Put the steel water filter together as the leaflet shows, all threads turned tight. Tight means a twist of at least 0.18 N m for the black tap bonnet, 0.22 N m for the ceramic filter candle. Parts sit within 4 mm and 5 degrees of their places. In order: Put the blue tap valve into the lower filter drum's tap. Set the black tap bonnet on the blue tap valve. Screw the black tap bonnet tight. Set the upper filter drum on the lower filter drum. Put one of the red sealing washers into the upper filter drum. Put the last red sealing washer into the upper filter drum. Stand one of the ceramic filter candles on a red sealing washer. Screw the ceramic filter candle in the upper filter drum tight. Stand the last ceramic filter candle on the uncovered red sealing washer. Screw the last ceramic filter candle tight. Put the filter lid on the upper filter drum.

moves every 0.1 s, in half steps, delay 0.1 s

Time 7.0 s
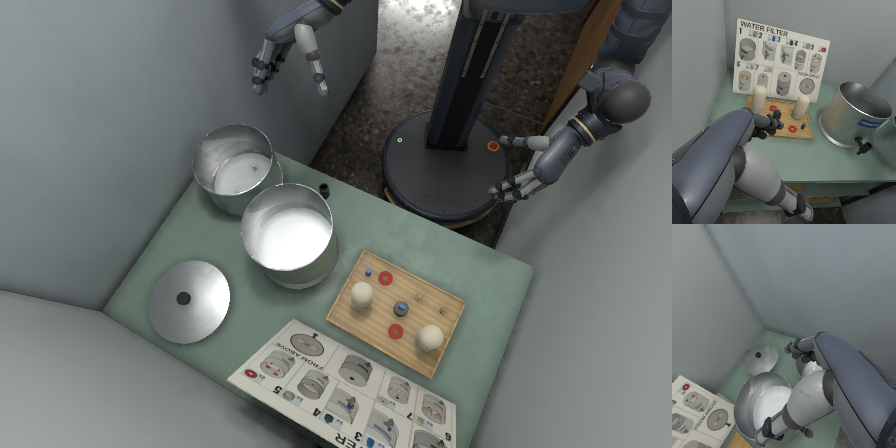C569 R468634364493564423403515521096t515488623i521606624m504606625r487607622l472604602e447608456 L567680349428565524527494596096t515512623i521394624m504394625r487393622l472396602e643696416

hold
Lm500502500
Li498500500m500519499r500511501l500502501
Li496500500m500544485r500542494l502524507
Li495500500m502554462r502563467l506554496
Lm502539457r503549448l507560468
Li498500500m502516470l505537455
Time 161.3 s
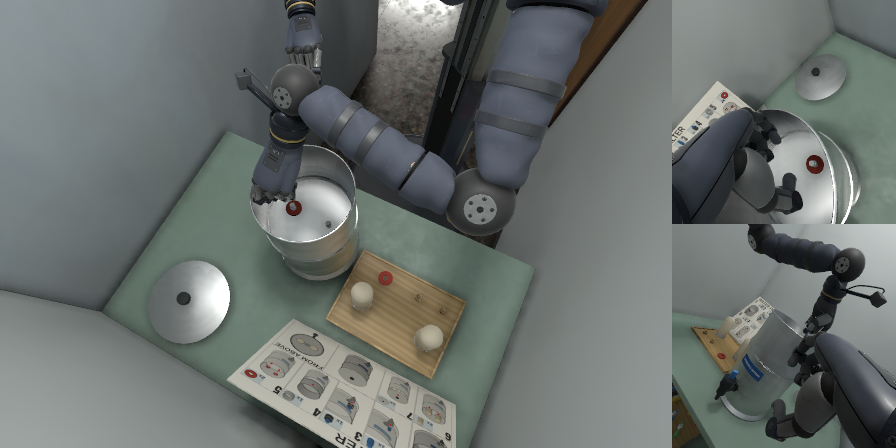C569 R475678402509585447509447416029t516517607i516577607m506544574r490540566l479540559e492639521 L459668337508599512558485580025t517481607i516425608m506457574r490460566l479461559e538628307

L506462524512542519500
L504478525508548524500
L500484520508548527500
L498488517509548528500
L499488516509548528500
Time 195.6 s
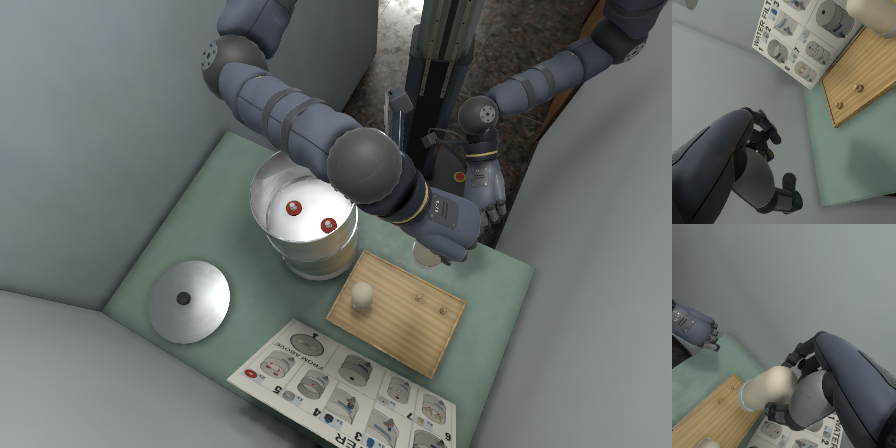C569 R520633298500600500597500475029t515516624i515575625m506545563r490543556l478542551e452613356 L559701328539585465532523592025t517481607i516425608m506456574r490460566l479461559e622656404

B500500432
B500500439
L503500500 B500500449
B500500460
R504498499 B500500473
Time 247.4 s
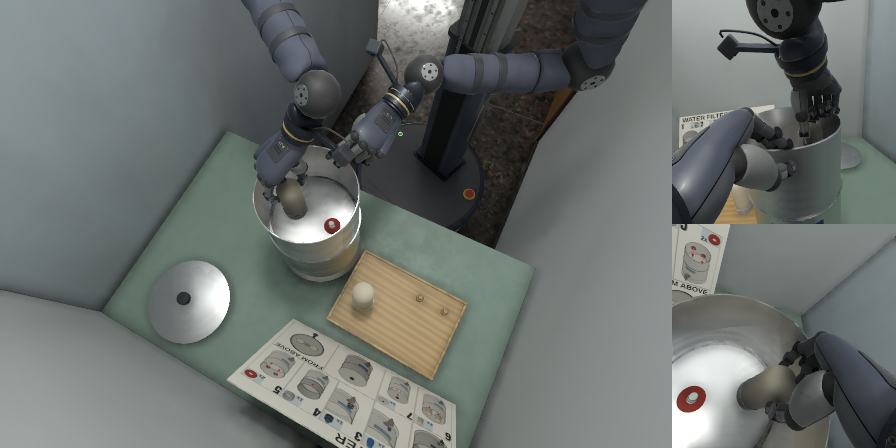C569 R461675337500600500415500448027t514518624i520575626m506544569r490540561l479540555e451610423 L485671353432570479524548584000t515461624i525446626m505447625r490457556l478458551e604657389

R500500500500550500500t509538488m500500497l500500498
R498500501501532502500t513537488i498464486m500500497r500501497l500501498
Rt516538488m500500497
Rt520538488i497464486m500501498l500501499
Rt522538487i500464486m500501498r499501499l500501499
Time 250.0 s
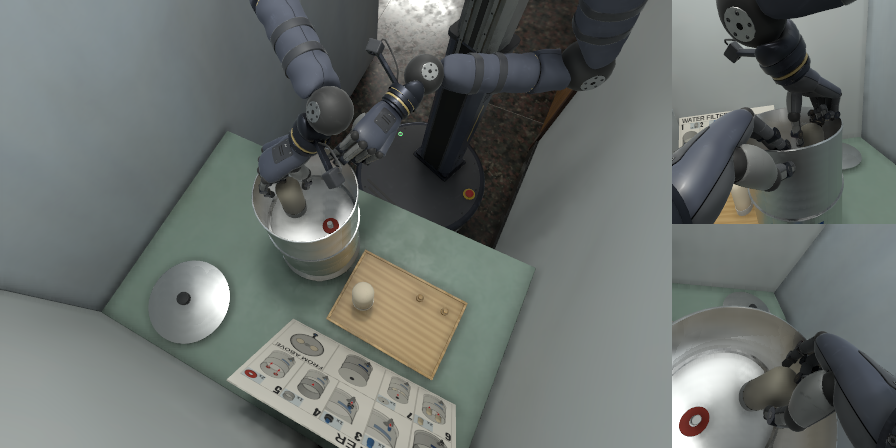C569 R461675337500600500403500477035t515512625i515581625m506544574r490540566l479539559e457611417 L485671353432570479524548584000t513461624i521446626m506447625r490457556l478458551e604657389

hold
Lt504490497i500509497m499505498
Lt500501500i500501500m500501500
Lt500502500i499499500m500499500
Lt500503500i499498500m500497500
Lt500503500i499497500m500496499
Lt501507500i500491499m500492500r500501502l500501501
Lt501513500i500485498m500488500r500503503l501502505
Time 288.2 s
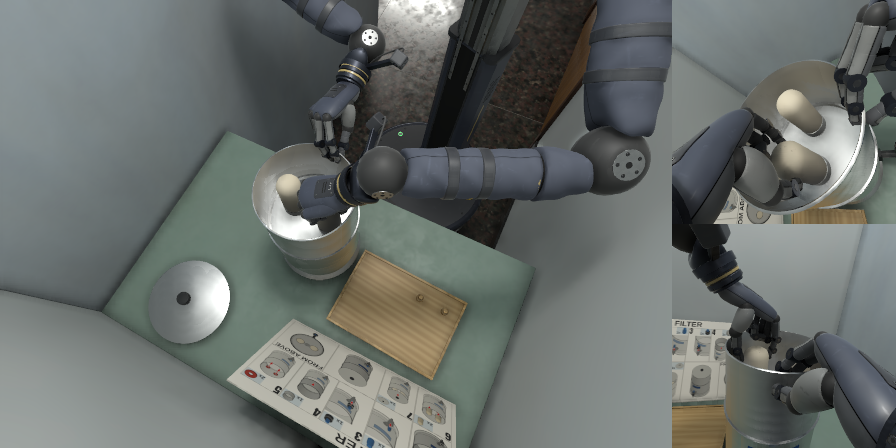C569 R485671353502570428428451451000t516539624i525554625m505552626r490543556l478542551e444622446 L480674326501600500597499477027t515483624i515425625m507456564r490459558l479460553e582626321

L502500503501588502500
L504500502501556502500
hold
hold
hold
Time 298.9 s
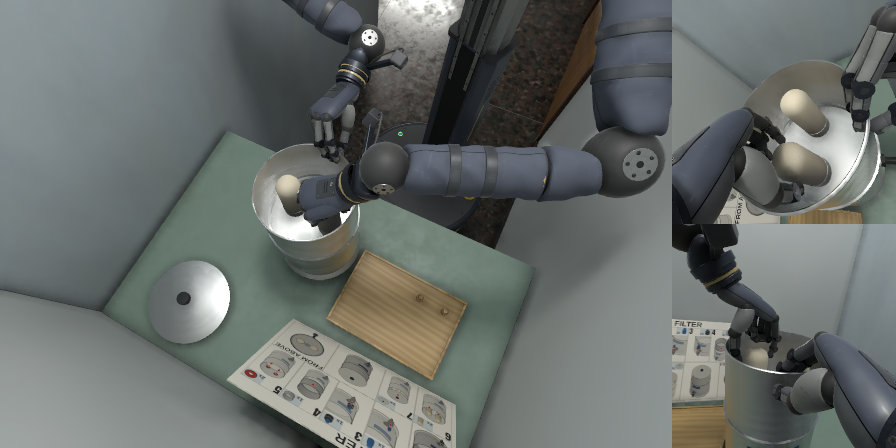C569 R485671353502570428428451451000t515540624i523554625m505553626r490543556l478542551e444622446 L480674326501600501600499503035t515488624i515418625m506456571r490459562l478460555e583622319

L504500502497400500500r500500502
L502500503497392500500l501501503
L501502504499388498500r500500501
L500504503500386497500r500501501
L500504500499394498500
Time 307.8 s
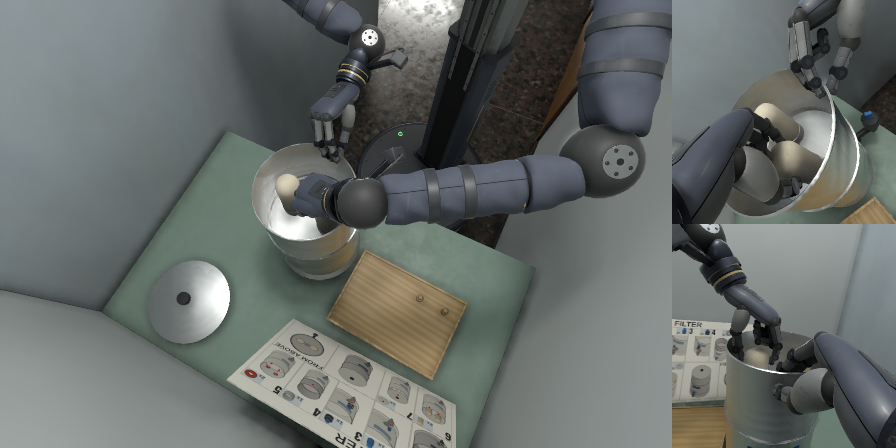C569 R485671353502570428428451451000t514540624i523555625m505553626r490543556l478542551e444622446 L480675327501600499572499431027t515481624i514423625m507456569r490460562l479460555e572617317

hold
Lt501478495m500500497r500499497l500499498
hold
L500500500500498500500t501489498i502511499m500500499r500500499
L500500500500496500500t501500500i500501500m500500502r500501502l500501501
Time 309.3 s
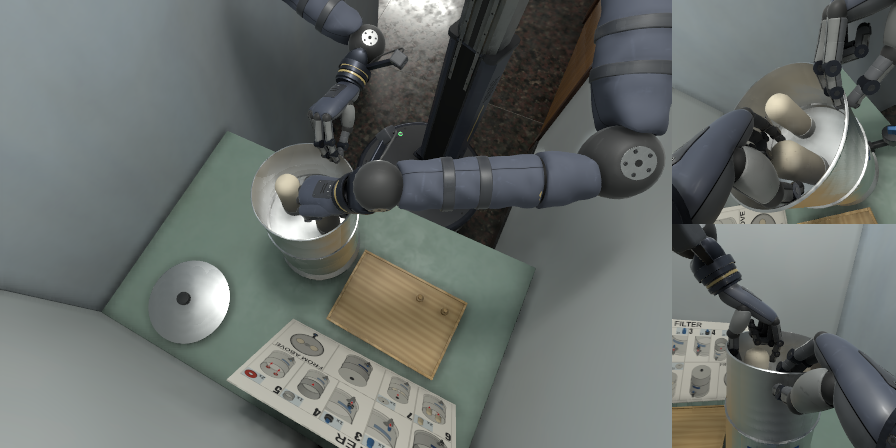C569 R485671353502570428428451451000t514540624i523555625m505553626r490543556l478542551e444622446 L480675327500600500594500465035t515487624i515419625m507456572r491460563l479461556e580618317

L500500500
Lt500495500i500505500r500499502
L500498500
Li500501500
L500500500500502500500t500496500i500499500
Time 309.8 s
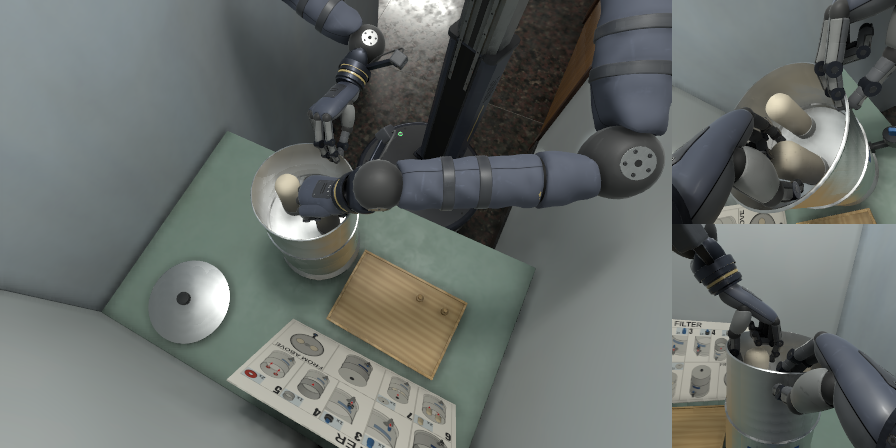C569 R485671353502570428427451451000t514540624i523555625m505553626r490543556l478542551e444622446 L480675327500600500594500465031t515484624i515421625m507456574r490460565l479461559e580618317

L500500500500504500500t500498500i500504500
L500500500t500490499i501513499m500500498r500500498l500499499
L500500500500516500500t501482497i502521497m500500497r500500497l501500497
L501500502500542500500t501479495i502522495m500500497r500500497l501500497
L501500502500562500500t501478495i503523495m500500497r500500497l501499497
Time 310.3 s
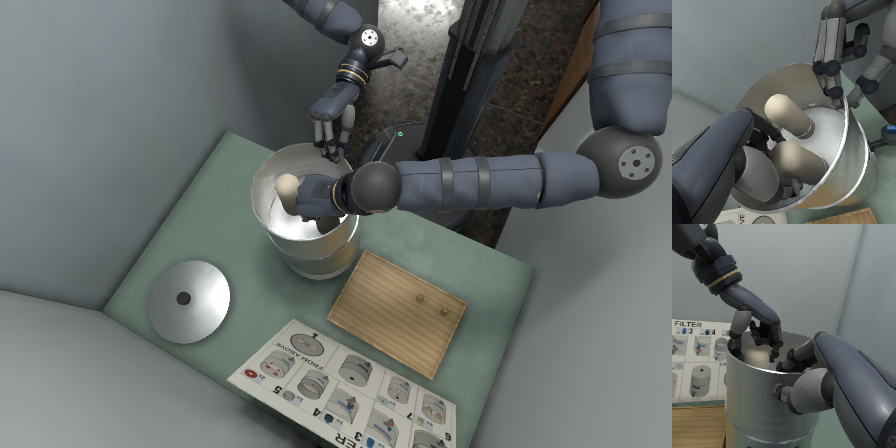C569 R485671353502570428428451451000t514540624i523555625m505553626r490543556l478542551e444622446 L480675327500600500591500459028t515482625i515422625m507456572r490460564l479461558e579618317

L500500500500572500500m500500497r500500497l501500498
L501500502500560500500i503523495m500500497r500500497l500500498
L501500502500530500500m500500497r500500497l500500498
L501500502500508500500
Lt501478495m500500497r500499498l500499498
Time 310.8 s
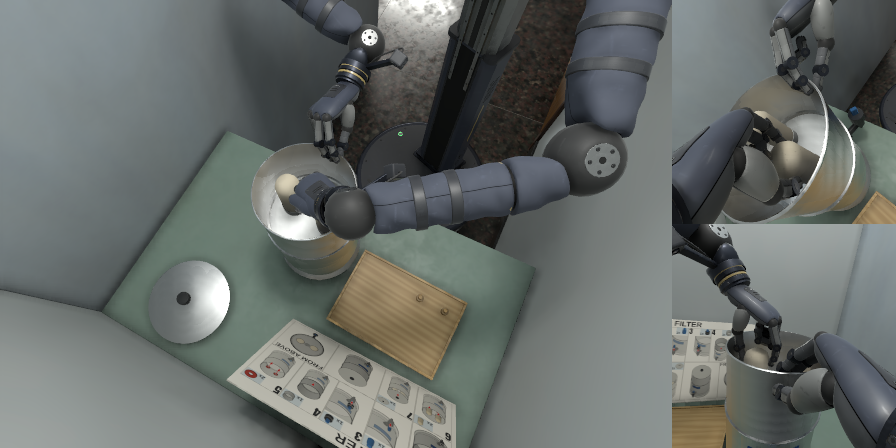C569 R485671353502570428427452451000t514540624i523555625m505553626r490543556l478542551e444622446 L480675327500600500561500421027t515482624i514423625m507456567r490460559l479460554e569617318

hold
Lt500489498i501512498m500500499
L501500502500498500500t500501500i500501500m500500502r500501501l500501501
L500500500500494500500t500501500i500498500
L500500500500494500500t500502500i500497500
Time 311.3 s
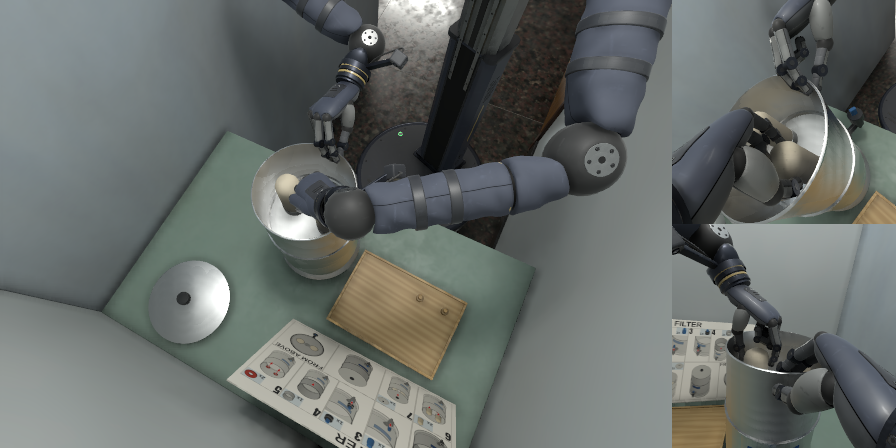C569 R485671353502570428428451451000t514540624i523555625m505553626r490543556l478542551e444622446 L480675327500600500562500421029t515483624i514422625m507456565r490459558l478460552e569618318

L500500500500478500500t500503500i500497500e521496494
L500500500498450501500i500497500
L502500499498430501500t500503500i500499500m500500501r500500501l500500501
L503498500500422500500i501500500m500500504r500500503l500500503
L501496502501438502500m500500505r500500504
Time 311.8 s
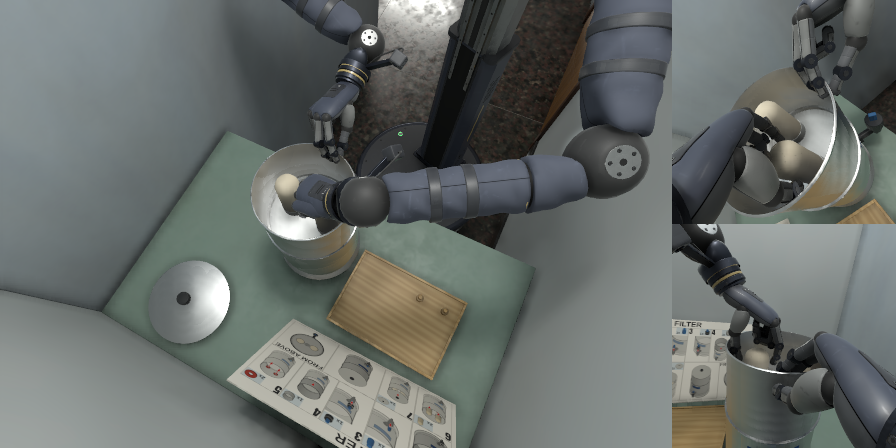C569 R485671353502570428427451451000t514540624i523555625m505553626r490543556l478542551e444622446 L480676326500600499584499446035t515487624i514418625m507456567r490460559l478460553e576617316

L498498501501470502500m500500505r500500502l500500503
L498500501501492502500r500500502
L498500501500498500500r500500502l501500502
Lm500500501r500499503
Lr500500502l501500502
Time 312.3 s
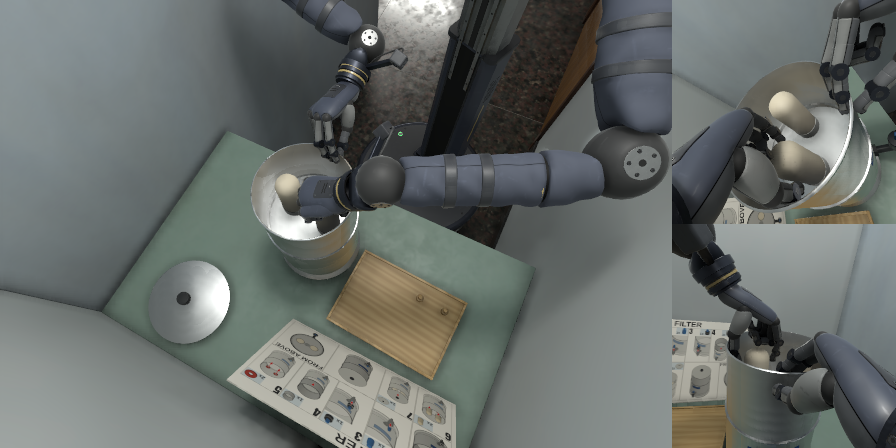C569 R485671353502570428427451451000t514540624i523555625m505553626r490543556l478542551e444622446 L480675327500600500596500472035t515488624i515418625m507456573r490460563l478461558e581618316

Lt500495500i500505500m500500501r500500502
hold
Li500505500
L501500502502502499500t500496500i500499500
L501500502502504499500t501495499i501506499
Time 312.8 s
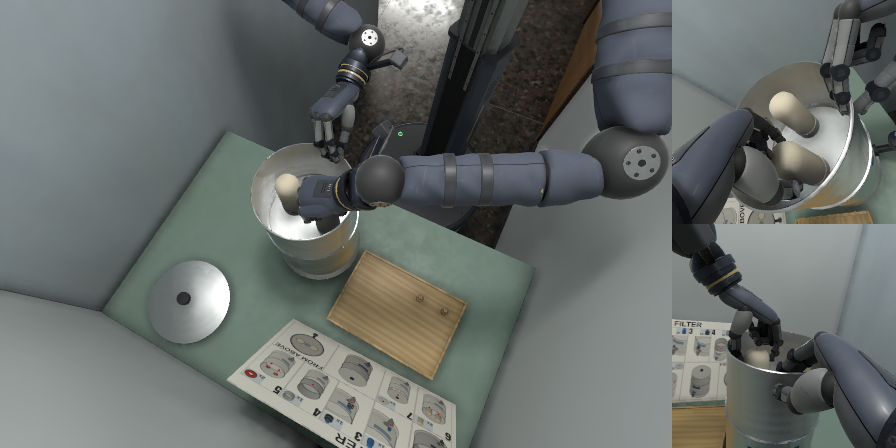C569 R485671353502570428427451451000t514540624i523555625m505553626r490543556l478542551e444622446 L479675327500600500596500472030t515484625i515421625m507456574r491460566l479461560e581618316

L500500500500504500500t501481496i502521496m500500498r500499498l500500498
Lt502469491i504534491m500500497r500500497
L501500502500504500500t503465489i505536489m500500497l500500497
Lt503464488i505537488m500500497r499500497
L500500500500504500500m500500497r500500497l501499498
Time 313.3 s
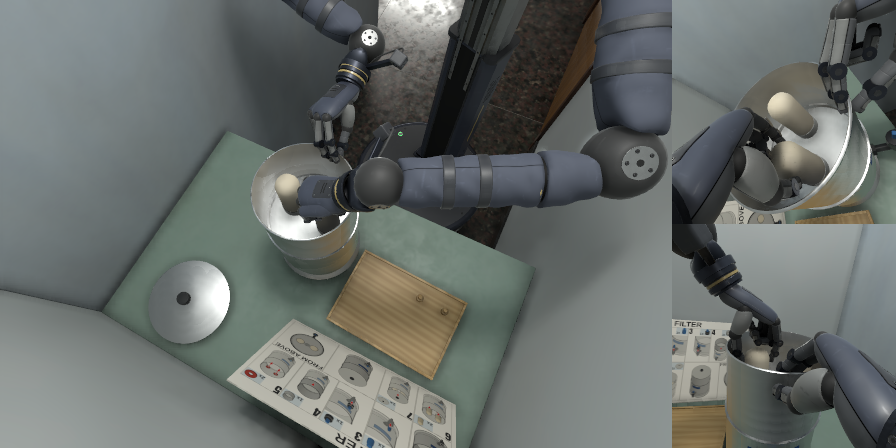C569 R485671353502570428427451451000t514540624i523555625m505553626r490543556l478542551e444622446 L479675327500600500595500469026t515481624i515423625m507456571r491460564l479461557e580618316

L500500500500518500500m500500497r500500497l501499498
L500500500500542500500m500500497r500500497l500499498
L500500500500564500500
L500500500500580500500m500500497r500499497l500500498
L500500503500568500500
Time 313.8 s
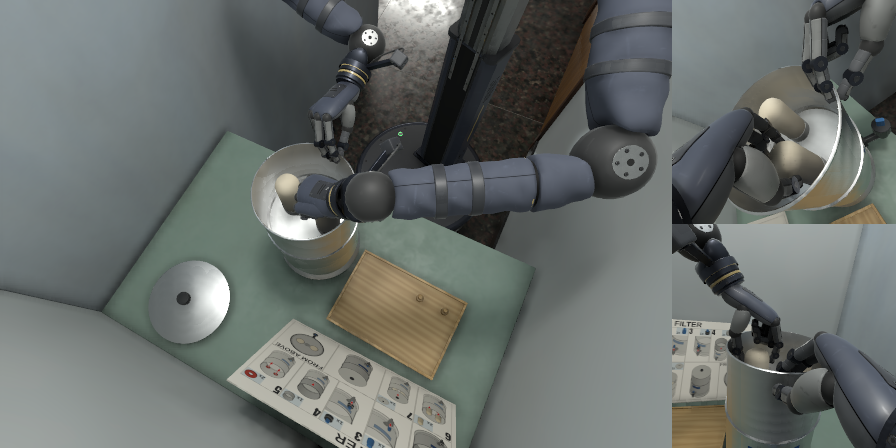C569 R485671353502570428428451451000t514540624i523555625m505553626r490543556l478542551e444622446 L480675327500600500582500443026t517480624i513423625m507456567r490460559l479459554e575617316

L501498504500536500500t498466489i507538488m500500497l500499498
Lt494465489m500499498r499499499
hold
Lt498465488i491532488r500499499l500500499
Rt502518493i498487495m500489494 Lt507466487i488526489r500499499
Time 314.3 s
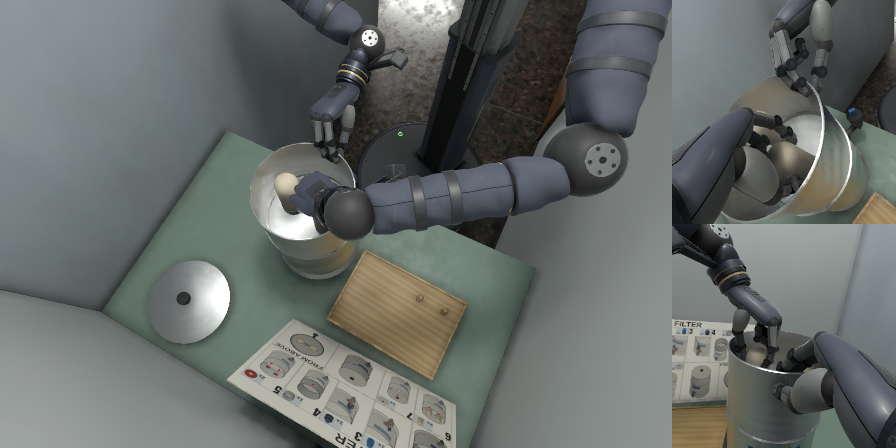C569 R485671353501570428428451451000t515541624i523556625m505553626r490543556l478542551e444622446 L480675327501600500561500421017t512477624i532434625m507455563r490459557l478458552e569617317

Lt511469488i492526488r500498499
Li498528487
Rt501516493i497486495 Lt505475490i504529487
Lt501486494i504522490
L495496491497494502500t499497500i501512496m500500502r500501502l500501501
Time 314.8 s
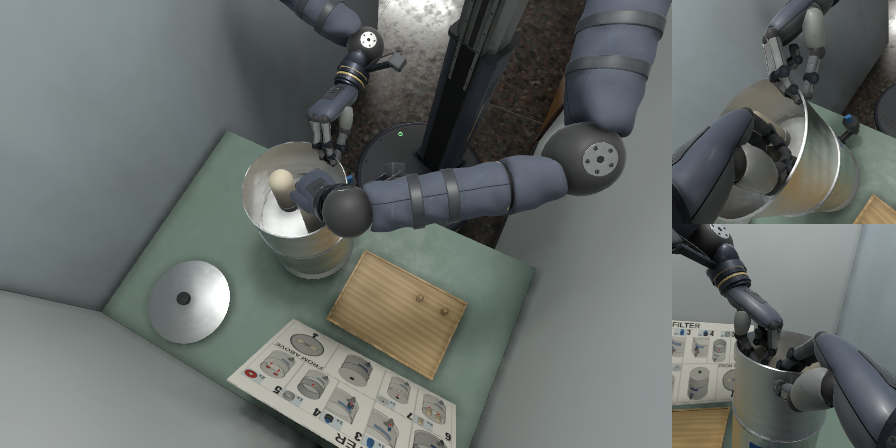C569 R484671352501570428427451452000t516544623i524559627m507554627r490543556l478542551e444622446 L480676328501600501560500420000t518453617i518445621m507455563r490457556l478459551e568617317

L495496491497492502500t498518505i499491502m500500504r500501504l501501503
L494496492497490502500t497532506i497476503m500502508r500504507l501502507
L494496492497486502500t497531505i497473503m500501508r500502507l501501504
L495496491497462502500t499529502i496470502m500500507r500501505
L501500489498434501500t500523500i497480499r500499503l500500502
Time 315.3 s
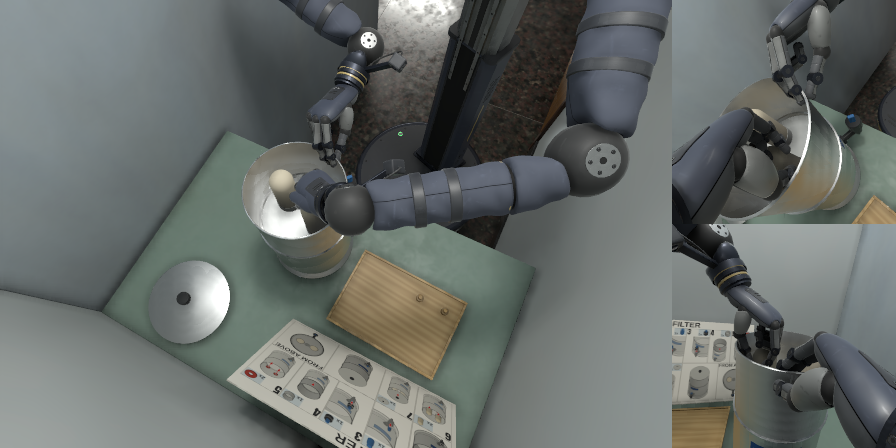C569 R485672352501570428427451451000t516545623i524559627m507554627r490543556l478542551e444622446 L479675328501600500564499423015t515473624i517429625m507457571r490460563l479461557e569617317

L505500494501422502500t500517499i499494499r500500502e557496492
L506498495500424503500t500513499i501504501
L503496500500450503500t501508499i501507501l500500501
Lt501504500i501506501
L500498500500496503500t501502500i500503500
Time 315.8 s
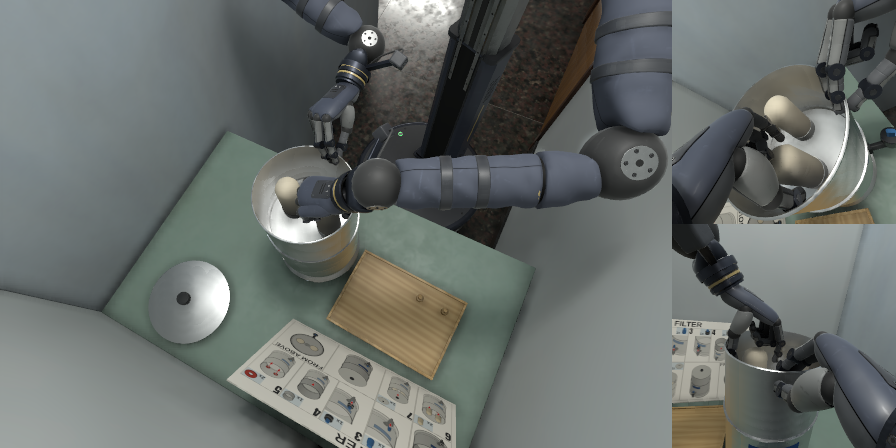C569 R485671353502570428428451451000t515544623i524557626m507555627r490543556l478542551e444622446 L479675327501600500595499470044t515495624i515416625m507456574r490460566l478461559e580617316

Rt502515493i498488495 Lt501499500
Lt501497500l501500501
Lt500496500
Lt499496501i500504500
L503498500t499494501i500505500
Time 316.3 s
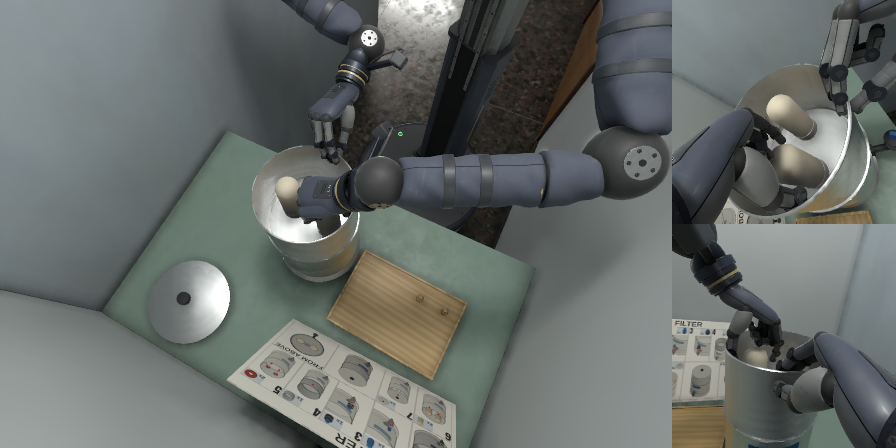C569 R485672353502570429428452451000t516544623i524557626m507555627r490543556l478542551e444622446 L479675326500600500596500471041t516494624i515419625m507456574r490460566l479461560e580617316

L505496496t499494500i500505500
Lt500496500i500505500
L502500499500502500500t500497500i500501500
L500500500500504500500t500496500
Lt500496500
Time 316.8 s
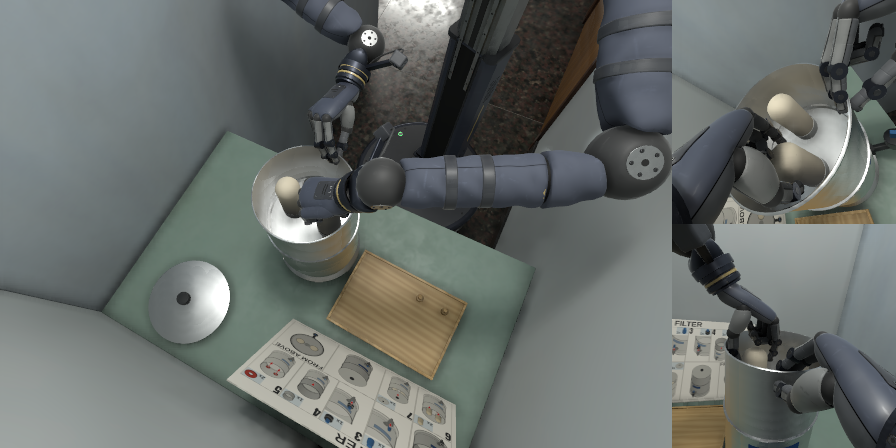C569 R485672353502570429428452451000t516544622i524557626m507555627r490543556l478542551e444622446 L480675326500600500596500471032t515487624i515423626m507456574r490460566l479461560e581617316

L503500500498502501500t500495500
L501500502498504501500t501488499i502514498m500500499r500500499l500500499
L501498502500504500500t502475494i503528493m500500497r500500497l500500497
L501498502500506500500t503465489i505538487
Rt503516493i498489496m498486492 L501498502500518500500m500500497r500500497l501500497
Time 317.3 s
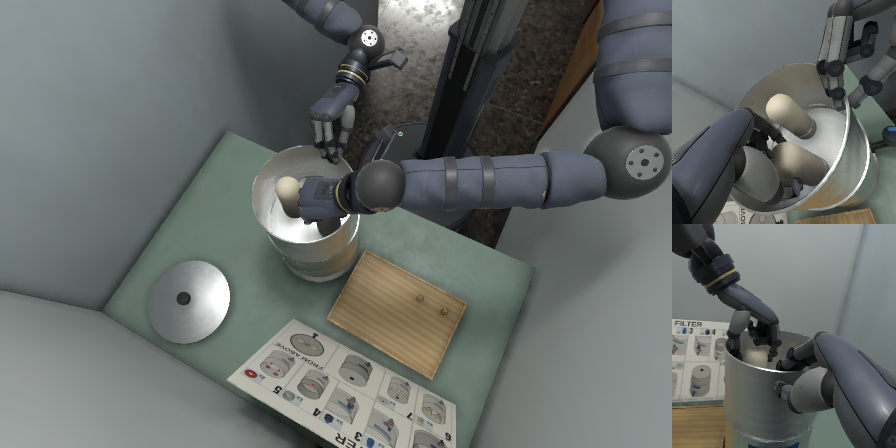C569 R485672353502570429428452451000t516544622i524557626m507555627r490543556l478542551e444622446 L480675326500600500595500468028t515483624i515424626m507456573r490460565l479461558e581617316

L501498504500534500500t502464489i503539486m500500497r500500497
L503500508500550497500m500500497r500500497l501500498
L503500508500554497500t496465489i500538486m500500497r500500497l500500498
L505498506500538500500
Lt492466488m500500497r500499497l500500498
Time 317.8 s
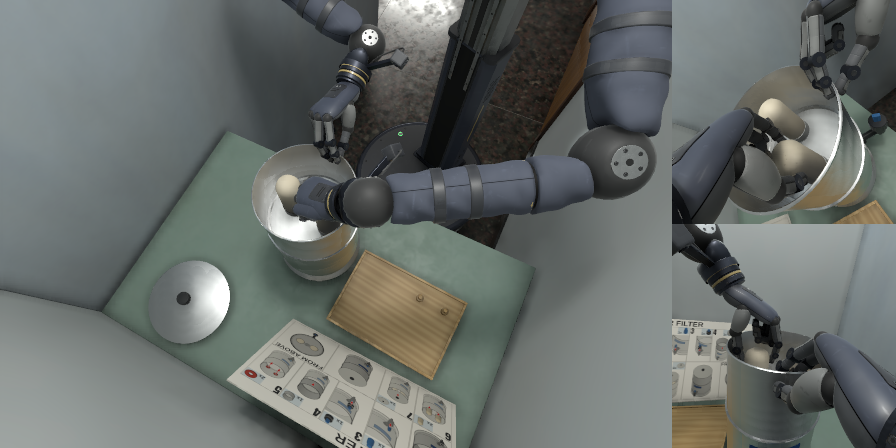C569 R486671353502570429428452451000t516543623i524556626m503554626r490543556l478542551e444622446 L479675325500600500581500441026t524480624i517423626m507456568r491460560l479461555e575616316

hold
Li500539486m500500497l500499498
Lt496475493i499532490
Lt498491499i499511499m500500501l500500501
Lt501501500i501499500r500500501
